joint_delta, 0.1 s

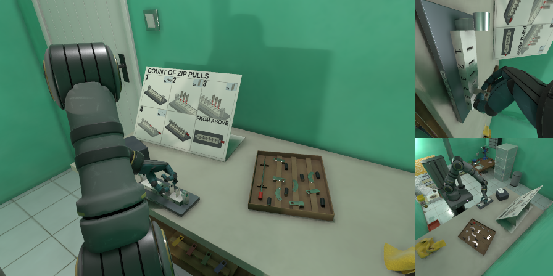R joints -55 30 7 114 -62 70 84, 346 208 39, 2 -69 -72, 100 5 -2, 5, tips 16 26 91, 16 49 92, 5 38 55. Torso joints 505. Base. Camera -45 -219 507, 70 53 -48, 58 -81 -5

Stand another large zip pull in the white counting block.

R499506499500498497506495t500504498i501496498m500500500
